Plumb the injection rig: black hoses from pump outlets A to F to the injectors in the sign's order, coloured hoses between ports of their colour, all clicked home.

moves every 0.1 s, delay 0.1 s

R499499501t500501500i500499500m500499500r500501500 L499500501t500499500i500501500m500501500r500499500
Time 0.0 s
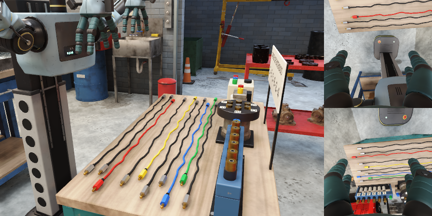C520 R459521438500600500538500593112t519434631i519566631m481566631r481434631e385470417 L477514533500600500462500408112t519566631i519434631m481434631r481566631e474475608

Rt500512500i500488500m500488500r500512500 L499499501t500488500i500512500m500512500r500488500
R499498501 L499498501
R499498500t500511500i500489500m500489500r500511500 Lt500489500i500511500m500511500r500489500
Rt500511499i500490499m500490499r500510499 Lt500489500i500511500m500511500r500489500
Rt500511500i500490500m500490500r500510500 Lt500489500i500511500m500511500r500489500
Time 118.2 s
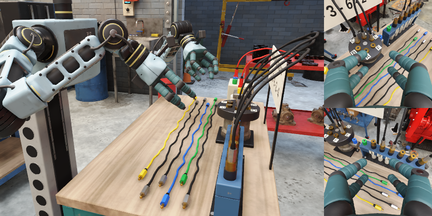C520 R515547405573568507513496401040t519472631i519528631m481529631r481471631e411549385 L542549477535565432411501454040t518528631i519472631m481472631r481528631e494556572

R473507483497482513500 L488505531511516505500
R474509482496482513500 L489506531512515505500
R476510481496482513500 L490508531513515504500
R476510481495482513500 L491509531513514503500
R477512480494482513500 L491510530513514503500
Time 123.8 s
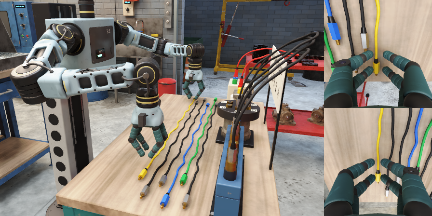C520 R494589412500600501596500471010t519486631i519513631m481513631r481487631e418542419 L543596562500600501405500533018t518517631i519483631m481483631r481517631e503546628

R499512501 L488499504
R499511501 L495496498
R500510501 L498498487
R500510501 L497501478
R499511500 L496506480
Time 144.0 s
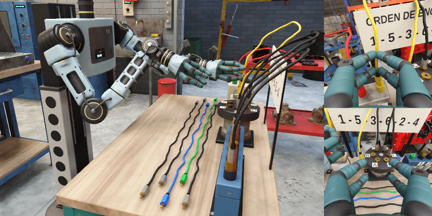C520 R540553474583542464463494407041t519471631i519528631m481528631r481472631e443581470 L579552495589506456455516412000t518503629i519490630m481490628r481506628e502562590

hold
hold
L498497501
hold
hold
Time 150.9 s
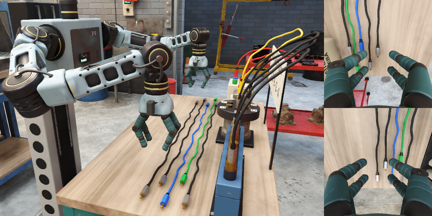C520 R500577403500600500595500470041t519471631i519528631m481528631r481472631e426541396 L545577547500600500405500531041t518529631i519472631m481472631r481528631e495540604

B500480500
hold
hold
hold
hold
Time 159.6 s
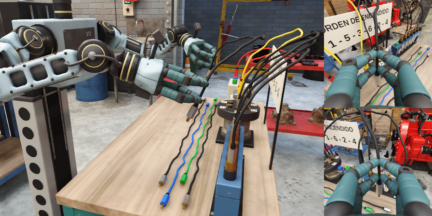C520 R522537384595532500500500400000t519495632i519508633m481511633r481494632e396540382 L548539489551536422415507448000t518504631i519491632m481489633r481507632e488552593

R515506493498515488500 L517507472491486492500
R515508492498516488500 L517508473492485491500
R516509492497516488500 L519511474493485491500
R516511491497516489500 L520512476494485491500e491526454
R516512492496516490500e530543538 L520513479494485491500e488524455
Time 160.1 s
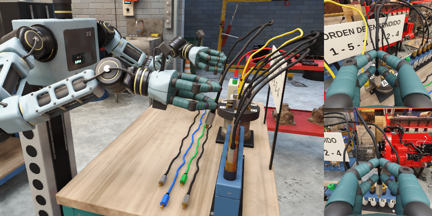C520 R530539380596512476476500403000t519495632i519508633m481511633r481494632e405558390 L557541475571518431429508430000t518504631i519491632m481489633r481507632e487564576

R515511493496516490500e530538541 L518514482495485491500e485522456
R513510494496515491500 L515513485496486492500e483519459
R511509495497512493500 L513512489497488493500
R509508496497509496500 L510510492498491495500
R507506498498506497500 L508508495498494496500
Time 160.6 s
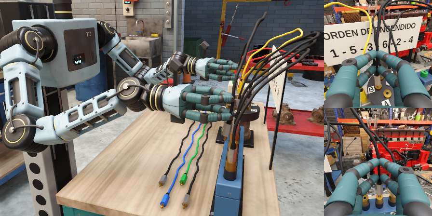C520 R537544376590497456456500410000t519495632i519508633m481511633r481494632e416573406 L565546467584504446446510416000t518504631i519491632m481489633r481507632e481572558

hold
L502502500
hold
R499499500500501500500
hold
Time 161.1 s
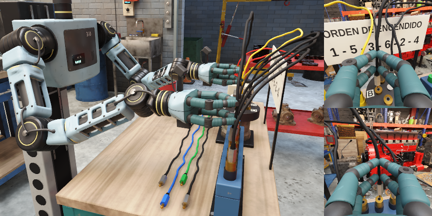C520 R539546375587494452451499413000t519495632i519508633m481511633r481494632e420576411 L567548466587500451451510414000t518504631i519491632m481489633r481507632e479574553

hold
hold
hold
hold
hold
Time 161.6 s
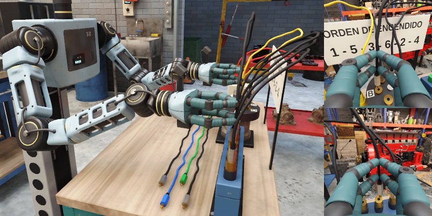C520 R539546375587494451451499413000t519495632i519508633m481511633r481494632e420576412 L567548466587500451451510413000t518504631i519491632m481489633r481507632e479574553

hold
R499501502500500497500 L500502502498500499500
R498504502500500494500 L500505502496500498500
R498506502500500492500 L500508503495500498500
R498507502500500492500 L500508502494500498500
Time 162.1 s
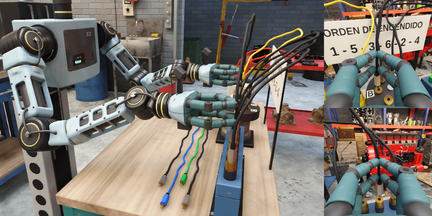C520 R539546375587490451451501413000t519495632i519508633m481511633r481494632e420577414 L568549466587497451451508413000t518504631i519491632m481489633r481507632e478575553

R498506501500500494500 L499506502
R499505501 L499505501i500548454
R499504501 L499505501
R499505501 L499505501
R499506501 L500507501
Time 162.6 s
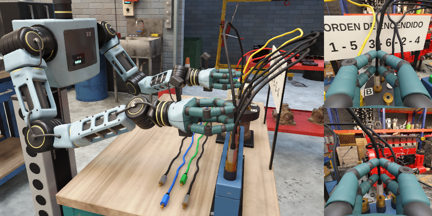C520 R538549375586485451451505413000t519496632i519508633m481511633r481494632e421581420 L568552466587494451451505413000t518504631i519491632m481489633r481507632e474577551

R500507501 L500507501
hold
L501505500
R501503500
L501504500
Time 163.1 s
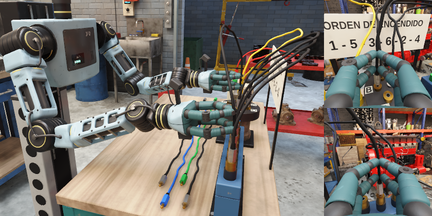C520 R538551375586484451451505413000t519496632i519508633m481511633r481494632e421582422 L568553466587493451451505413000t518504631i519491632m481489633r481507632e473578551

hold
hold
R501502499503500505500 L501504501502499503500
R502502499505500510500 L501504500503499506500e511494507
R502502498507499513500 L502504500505499509500e514491508
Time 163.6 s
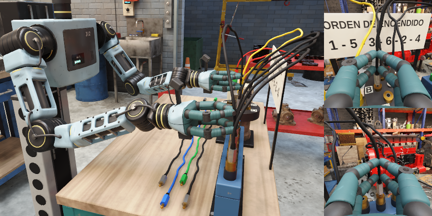C520 R538551375586487451451505413000t519496632i519508633m481511633r481494632e421581421 L568554467587495451451505413000t518504631i519491632m481489633r481507632e473578550

R502504499507499514500 L502506500505500509500e514491507
R502506499506499510500 L502507500504500507500
R502510499e499492488 L502510499
R503514498e499497496 L503513498
R504516498e499500500 L503515498
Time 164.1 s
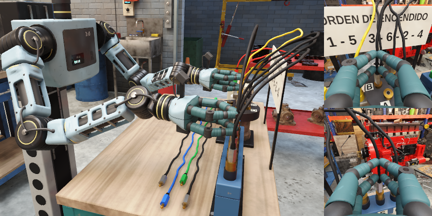C520 R539551374587501451451505413000t519495632i519508633m481511633r481494632e420576411 L568554466587504452451506413000t518504631i519491632m481489633r481507632e478575552

R503516499e499502502 L502515498
R502515499e498503501 L501515499
R503511500e499502501 L503514498
R505511500e501501502 L505514497
R506511498e502500501 L507511497
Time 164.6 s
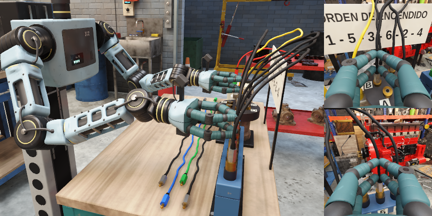C520 R539553374587501451451504413000t519496632i519508633m481512633r481494632e420576411 L568556466587503451451506413000t518504631i519491632m481489633r481506632e477575552

R507512496e502499500 L508511498
R505512495e500500499 L507512500
R503512494e498500499 L506512501
R503512496 L505512500
R504511497 L504511498
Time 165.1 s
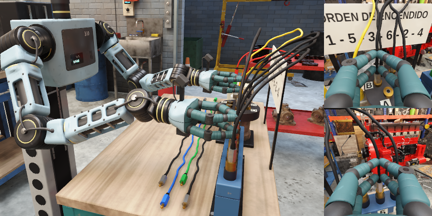C520 R539553374587501451451505413000t519496632i519508633m481511633r481494632e420576411 L568556466587504451451506413000t518504631i519491632m481489633r481507632e477575552

R503508499 L503508498
R501504500 L501504499
R500500500 L500500500
R499497501 L499497502
R498496501 L498497502
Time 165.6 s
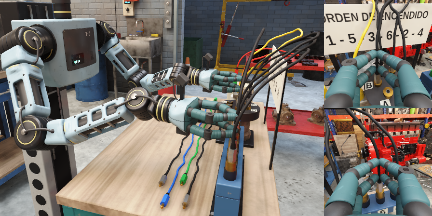C520 R539552374587502451451505413000t519496632i519508633m481511633r481494632e420576411 L568555466587505452451505413000t518504631i519491632m481489633r481507632e477575552

R498497501500500501500
hold
hold
hold
hold
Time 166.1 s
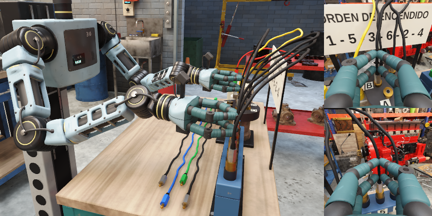C520 R539552374587503451451504413000t519496632i519508633m481511633r481494632e419575410 L568555466587506452451505413000t518504631i519491632m481489633r481507632e477575553

R498498502 L498498501
R497498502
hold
L498498502
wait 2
R500497500504500507500 L501497501503500507500
R501496499508500514500t500534473i500452454m500451455r500546454 L502496500507500513500t500467474i500548455m500549455r500453454
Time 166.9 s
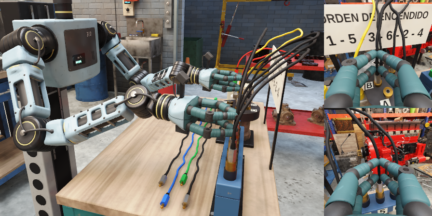C520 R539552374587503451451504413000t519496632i519508633m481511633r481494632e419575410 L568555466587506452451505413000t518504631i519491632m481489633r481507632e477575553

R503496499510500519500t500526482i500460468m500459469r500538469 L504496499510500519500t500475482i500540469m500541469r500461469
R502496500510500520500t500510493i500481488m500478488r500517489 L502496499511500519500t500491494i500519489m500521489r500482489e524474492
R497496503509500516500t500489499i500506498m500503498r500491498 L497496502509500516500t500511499i500494498m500496498r500508498e518480494
R489496506507500512500t500495500i500502499m500498498r500496499e506487489 L490496506507500512500t500506500i500498499m500501498r500504499e511488499
R478494514505499508500t500482500i500516499m500512498r500484499 L478495513505500509500t500518500i500485499m500488498r500516498e503499506
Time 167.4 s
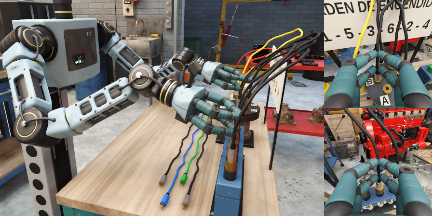C520 R540551374583529453450504414000t519494630i519508631m481511632r481492632e424567404 L569554466583531454450505413000t518506630i519492631m481489632r481508632e485567551

R469493518503499507500t500491500i500508500m500506500r500492500 L469493518504500506500t500508500i500492500m500494500r500508500e498505512
R470493518503498505500t500484500i500516500m500516500r500484500 L467492520503502505500t500515500i500484500m500484500r500516500
R476494514502496505500t500491500 L470491521502504504500
R481494511503492506500 L476492523502508504500
R483494510503488508500 L479493525503511505500m500496500
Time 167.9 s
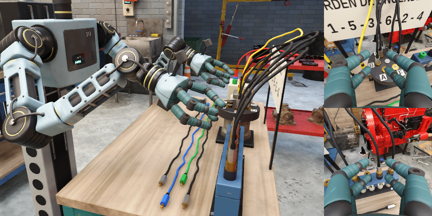C520 R529549380581540457451504413034t519474631i519524631m481524631r481476631e419566400 L558552472579542455448505415034t518526631i519475631m481476631r481525631e485568556

R483493510504484509500 L482494527504514506500
R482494510503482511500 L483494529505516507500
R482495511503481512500 L486496531505517508500
R483495511503481512500 L488497532506518508500e504488533
R484497512502481512500 L491499533507517508500
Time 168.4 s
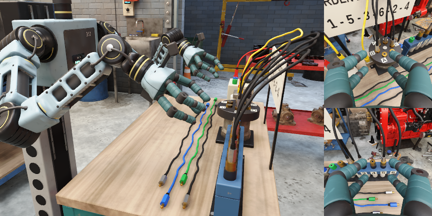C520 R522547384582553477471503404040t519472631i519528631m481528631r481472631e414562394 L549549483564551443431505427041t518528631i519472631m481472631r481529631e485568569

R484497512502481512500 L493500534507517507500
R484499512501481512500 L495502534508516507500
R484500512500481513500 L496503534508516507500
R485502513499480513500 L498503534509516507500
R486505514499480513500 L499504534509516506500
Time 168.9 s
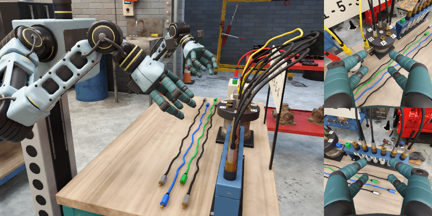C520 R515547390574567501499502400040t519472631i519528631m481528631r481472631e413556390 L546550497543564436415504447041t518528631i519472631m481472631r481529631e486563581

R488507514498481512500 L501504534510515505500
R489508513497481512500 L501505533510515505500
R490510513496481512500 L501506532511515505500
R491512513496481512500 L502507532511514505500
R493514512495481512500 L502508531512514504500
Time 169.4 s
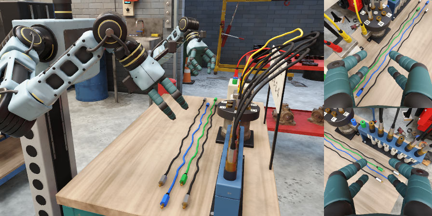C520 R510550396557580517528501404040t519472631i519528631m481528631r481472631e417552389 L546552512522576438405503469041t518528631i519472631m481472631r481529631e488557587

R494514511495481511500 L503509531512513504500
R496515511494481511500 L503509530513513503500
R497516510494481510500e513490500 L504510531513513502500e506482506
R498517509493481510500e512487499 L505511530513513502500e506479509
R498518508492481510500e512488500 L505512530514513501500e505477510
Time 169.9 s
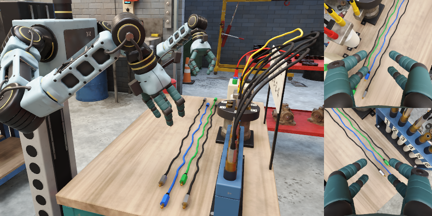C520 R507557401537590524554501416040t519472631i519528631m481528631r481472631e422549390 L547557525506586450401501490041t518528631i519472631m481472631r481529631e490550589

R498518507491481509500e513489501 L505513529514512501500e505478509
R499518507491481508500e513490502 L505513528514512500500e504480507
R500519506491481508500e513491503 L506515527514511500500e503482506
R500519505491481507500e514490503 L505516526514511499500
R500519505490481507500e513490503 L505518525515511498500
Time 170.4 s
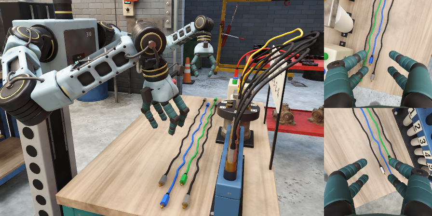C520 R507565404519596521574500432040t519472631i519528631m481528631r481472631e427544390 L549562537498594466400500507041t518528631i519472631m481472631r481529631e492541594

R500519504489481506500 L505520523515511498500
R500518503489481506500 L504521519515511497500
R500517502489482505500 L503521515515510497500
R500514502490484504500 L502519509513509496500
R499511502492487502500 L500516505511507497500
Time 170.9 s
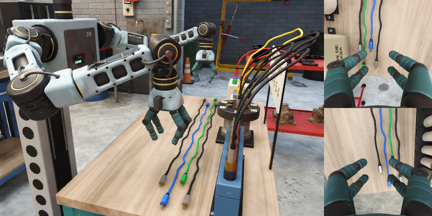C520 R507573405504600509590500456040t519472631i519528631m481528631r481472631e432542391 L552571547497599488403500523041t518528631i519472631m481472631r481529631e492540594

R499506501495491501500 L499510502
L499504501503502499500
hold
hold
hold
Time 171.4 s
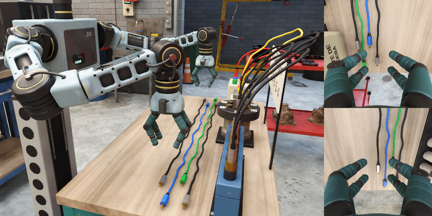C520 R507577405501600500596499471040t519472631i519528631m481528631r481472631e433542392 L553576549500600500405500531041t518528631i519472631m481472631r481529631e493540593

hold
R499500500
R499501500 L499500499
L499500498
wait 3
R499503500t500505500i500494500m500494500r500506500 L499506503t500494500i500506500m500506500r500494500
R499507500t500511500i500488500m500488500r500512500 L500512507t500497499i500505499m500505499r500495499
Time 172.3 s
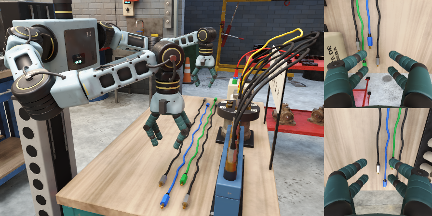C520 R507577405501600500596499471040t519472631i519528631m481528631r481472631e433542392 L553577549500600500405500531041t518528631i519472631m481472631r481529631e493540593

R499510500t500511500i500488500r500512500 L501519510t500486496i500522493m500522493r500478493
R499511501t500506500i500495500m500495500r500505500 L501521511t500496500i500504500m500504500r500496500
R499512501500499500500t500509497i500486495m500486495r500514495 L501522511i500502501m500502501r500498501
R499512501t500504500i500496500m500496500r500504500 L500522511t500500502i500497503m500497503r500503503
R499512500t500510496i500483493m500483493r500517493 L501522511501500499500t500494499i500509498m500509498r500491498
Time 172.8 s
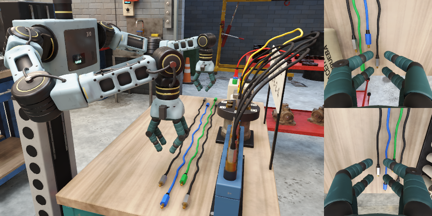C520 R507582405501600500596499471015t519484630i519516630m481516630r481484630e433543392 L554584552500600500405500531021t518520630i519483629m481483629r481517630e491542595

R499512500t500499502i500502502m500502502r500498502 L501522510t500480491i500529485m500529485r500470485
R499512500t500508497i500488495m500488495r500512495 L500520507t500495499i500508498m500508498r500492498
R499512501500499500500t500496502i500506503m500505503r500495503 L499518504t500505503i500491504m500490504r500509504
R499512501i500506503m500506503r500494503 L499516501m500488505
R499512501t500495502i500508503r500493503 L498514500r500509503
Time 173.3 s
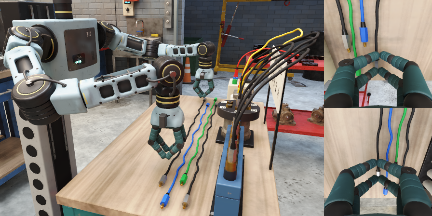C520 R507587405501600500596499472000t519491629i519505628m481507628r481494628e432545393 L554593556500600501405500531000t518510628i519495626m481493627r481507627e489545596

R499512500 L493510501
R499512500500499500500 L489504503
R499512501 L492499502
R499512501 L497496498
R499511501 L498498486500502500500
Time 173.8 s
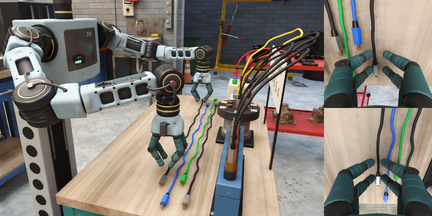C520 R507593405500600500596500473011t519486631i519513631m481513631r481487631e432547393 L552597557500600501405500531018t518517631i519483631m481483631r481517631e487546598

R499510500500500500500 L496501477500504500500
R499511500 L495506480
R499513500 L496508489
R499515500 L498512497
R499515500 L499514500
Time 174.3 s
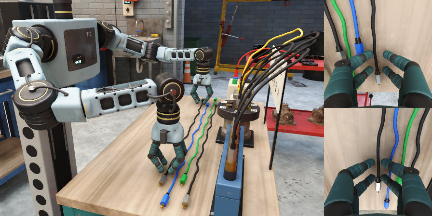C520 R507597406500600500596500473011t519486631i519513631m481513631r481487631e432549394 L551598550500600501406500534018t518517631i519483631m481483631r481517631e489548595

R499511500 L499513501
Rt500504500i500496500m500495500r500504500 Lt500496500i500505500m500505500r500496500
Rm500495500 Li500505500
hold
Rt500504500i500495500r500504500 Lt500496501i500506500m500506500r500496501
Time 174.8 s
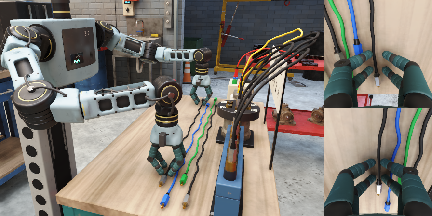C520 R507599406501600500596499473006t519489631i519511631m481514631r481489631e432550395 L551599550501600500406501534017t518515631i519482631m481484631r481516631e489548594

Rt500504500r500504500 Lm500505500
Rt500504500i500495500m500499500r500504500 Lt500496500m500506500r500495500
Rt500504500i500495500r500504500 Lt500495500i500506500m500506500r500495500
Rt500505500r500504500 Lt500495500i500506500m500506500r500494500
Rt500505500i500494500r500505500 Lt500495500i500506500m500506500
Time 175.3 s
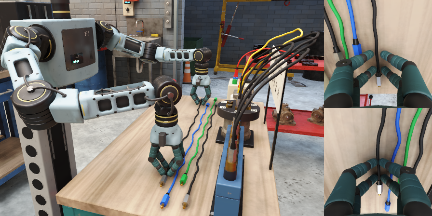C520 R507599406502600500596498473001t519492631i519509632m481513631r481492631e432550395 L550599550501600500406501534010t518511631i519484632m481491631r481514631e489548594

Rt500506500i500493499r500499500 Lt500495500i500506500m500506500r500494500
Rt500507499r500499500 Lt500495500i500507499m500507499
Rt500508496i500488494m500490496r500510495 Lt500495500i500507499r500493499
Rt500521487i500468480m500470484r500530482 Lt500495500i500507499r500492499
Rt500531477i500455462m500457467r500542464
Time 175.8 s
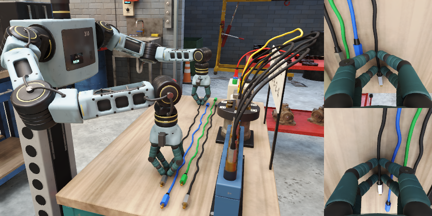C520 R507599406502600501596499473000t519494632i519509633m481513631r481494631e431550394 L551599550502600501406501534001t518505632i519488632m481493633r481513632e489548594

Rt500534473i500452455m500454460r500545457 Li500508499r500491499
Rt500534474 Lt500497499i500509498m500505498
Rt500533474i500453456 Li500510498r500490498
hold
Lr500490498
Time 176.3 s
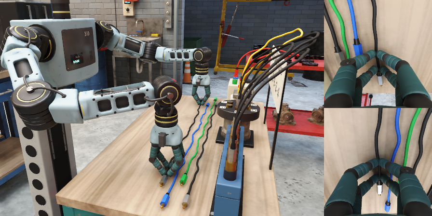C520 R507599406502600501596498473000t519495631i519509632m481512631r481495631e432550395 L550599550501600500406501534000t518504633i519488633m481493633r481511633e489548594

Li500506498
Lr500490498
Lr500493498
L502515500500501501500t500484491i500526487m500525486r500475487
Lt500472481i500542470m500541469r500459470
Lt500465472i500550454m500549452r500450454
hold
R501507500 L501510500
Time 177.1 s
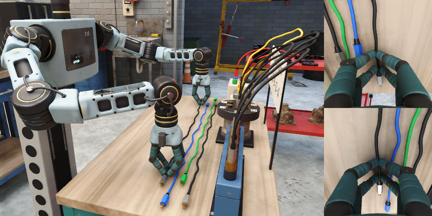C520 R507599406502600501596498473000t519495631i519509632m481512631r481495631e431550395 L551599550502600501406501534000t518502632i519489632m481493633r481511633e489548594

R501500500 L501503500
R501490500 L501493500
R500477500 L501480500
R499472500 L500474500
R496478500 L497479501t500470478i500545463m500545461r500455463
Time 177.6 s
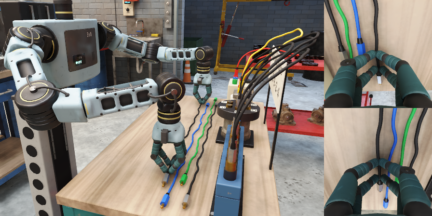C520 R508595406500600500596500473000t519496631i519508632m481512631r481495631e432549394 L552596550500600501406500535000t518502632i519489632m481493633r481511633e489548595

Rt500532475 L497490501t500475483i500540472m500539470r500460472
R499498500 Lt500480488i500533481m500532479r500467480
Lt500482490i500530483m500530482r500470483
hold
Lt500481489
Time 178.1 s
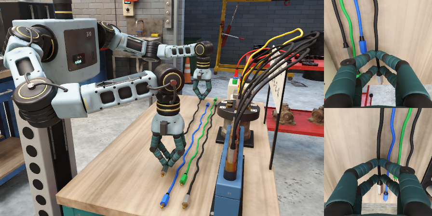C520 R507591406500600500596500473000t519496631i519508632m481512631r481495631e432547394 L551592550500600501406500535000t518503632i519489633m481493633r481511633e489546595

hold
L498500501
Le501497500
hold
hold
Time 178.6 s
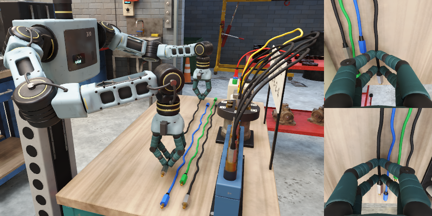C520 R507591406500600500596500473000t519496631i519508632m481512631r481495631e432547394 L551592550500600501406500535000t518503632i519489633m481493633r481511633e489546595

hold
R497494500502502499500 L497492500498499501500
R496488500505504499500 L495484501495498502500
R495482500509508497500 L492475501492497503500
R495479500511510496500 L491470500489496503500
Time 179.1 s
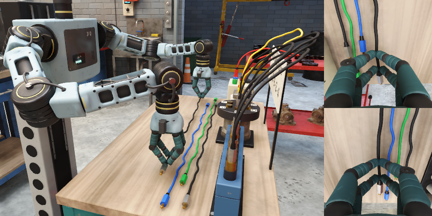C520 R507589406501600504596500470000t519496631i519508632m481512631r481495631e431547393 L550589550499600497406500533000t518503632i519489633m481493633r481511633e489545596

R495476499514513494500 L490466498487495504500
R496474499515515494500e486494490 L490464496485494504500t500478486i500535478m500534477r500465478
R498473498516516493500e484495490 L490464493484494504500t500475483i500539473m500538471r500461473
R499472498515516492500 L490464490484494503500t500472480i500542468m500542466r500457468
R501472498515516491500 L490465487484494503500t500470477i500545462m500545460r500454462
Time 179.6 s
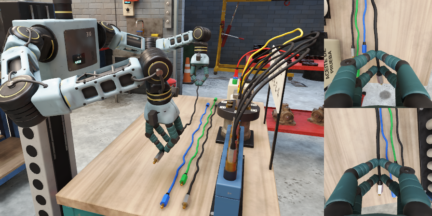C520 R506579406513597523587500451000t519496631i519508632m481512631r481495631e425545389 L546574548495597477403501526000t518503632i519489633m481493633r481511633e487542601

R502472497514516490500 L490466484484493503500t500467474i500548457m500547455r500452457
R503473496514516490500 L491468481484493502500t500466472i500549454m500548452r500451454
R503473496513516490500 L492470479484493501500e497498504
R504473496512516489500 L492471476484493501500
R505472496512516489500 L493473475484493501500t500469476i500547460m500546458r500453460
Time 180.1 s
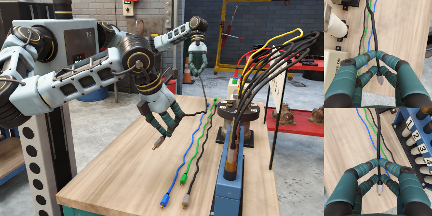C520 R508568405531588536575500434000t519496631i519508632m481512631r481495631e418544386 L543561541495590456401503516000t518502632i519489633m481493633r481511633e486541603

R505472496511516488500 L493475472484492500500t500466472i500549454m500548452r500451454
R506472495510515488500 L494477470485492499500
R506473495509515487500 L495479469485492499500
R507473494509515487500 L496480468485492498500
R507474494508516487500 L497482467485491498500
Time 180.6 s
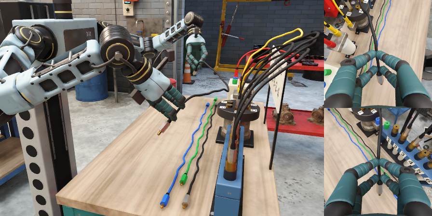C520 R511554402557573538555500417000t519496630i519508632m481512631r481495631e410543384 L541549527502576435400505502000t518502632i519489633m481493633r481511633e485542603

R508474494507515487500 L497483466486491497500
R509475494506515486500 L498485465486491497500
R510477493506515486500 L499487464486491496500
R512480492506515487500 L500489464487491496500
R513482492505515487500 L500491464487490496500
